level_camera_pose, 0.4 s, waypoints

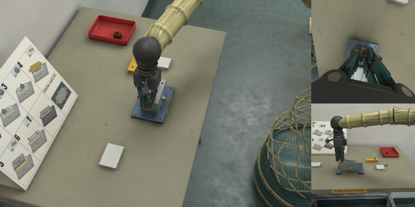R -26 1036 900, 0 100 1, -94 0 34, 14. Camera 1132, 0 76 65, 100 0 0
R494759475500600501406500534014

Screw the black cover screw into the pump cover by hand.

R498759475500600500414500449000
